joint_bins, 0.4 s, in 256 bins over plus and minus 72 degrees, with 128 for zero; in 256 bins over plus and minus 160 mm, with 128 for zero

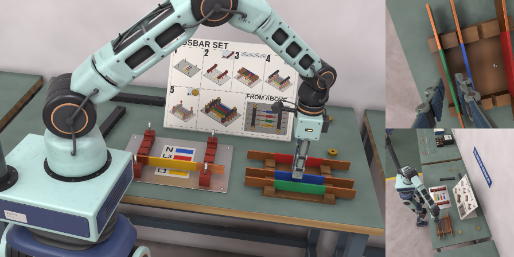R joints 66 47 9 86 -8 49 30, 310 -491 93, 0 1 -100, 100 10 0, 22. Torso joints 431. Base. Camera -726 -442 860, 81 19 -55, 25 -97 3

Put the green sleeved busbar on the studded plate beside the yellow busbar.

129 132 128 123 128 129 126 41 128 128 128 128
